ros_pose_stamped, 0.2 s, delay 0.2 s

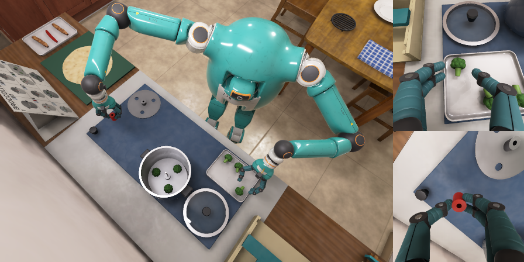R 416 -519 129, 1 0 -100, -52 86 -1, 16, tips 0 -18 145, 12 15 146, -12 15 146. L 497 159 83, 57 -28 -77, -47 -88 -2, 50, tips 0 34 146, 12 -33 147, -12 -33 146. Base. Camera 731 -32 1028, -39 -10 -92, -33 94 4
right_pose: {position: {x: 0.4162, y: -0.5194, z: 0.1294}, orientation: {x: -0.268, y: 0.963, z: -0.002, w: 0.006}}
right_gripper: {position: 0.0158}
right_thumb: {thumb_x: 0.0000, thumb_y: -0.0178, thumb_z: 0.1450}
right_index: {index_x: 0.0115, index_y: 0.0151, index_z: 0.1464}
right_middle: {middle_x: -0.0115, middle_y: 0.0151, middle_z: 0.1460}
left_pose: {position: {x: 0.4974, y: 0.1590, z: 0.0827}, orientation: {x: 0.912, y: -0.230, z: 0.332, w: 0.072}}
left_gripper: {position: 0.0503}
left_thumb: {thumb_x: 0.0000, thumb_y: 0.0342, thumb_z: 0.1458}
left_index: {index_x: 0.0115, index_y: -0.0333, index_z: 0.1466}
left_middle: {middle_x: -0.0115, middle_y: -0.0332, middle_z: 0.1465}
base: {forward: 0.0000, left: 0.0000, turn_left: 0.000}

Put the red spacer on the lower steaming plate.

right_pose: {position: {x: 0.4551, y: -0.4419, z: 0.1938}, orientation: {x: -0.269, y: 0.963, z: 0.002, w: 0.006}}
right_gripper: {position: 0.0008}
right_thumb: {thumb_x: 0.0000, thumb_y: -0.0038, thumb_z: 0.1400}
right_index: {index_x: 0.0115, index_y: 0.0031, index_z: 0.1424}
right_middle: {middle_x: -0.0115, middle_y: 0.0051, middle_z: 0.1430}
left_pose: {position: {x: 0.4976, y: 0.1590, z: 0.0825}, orientation: {x: 0.912, y: -0.230, z: 0.332, w: 0.072}}
left_gripper: {position: 0.0508}
left_thumb: {thumb_x: 0.0000, thumb_y: 0.0344, thumb_z: 0.1458}
left_index: {index_x: 0.0115, index_y: -0.0338, index_z: 0.1466}
left_middle: {middle_x: -0.0115, middle_y: -0.0333, middle_z: 0.1464}
base: {forward: 0.0001, left: 0.0001, turn_left: 0.000}
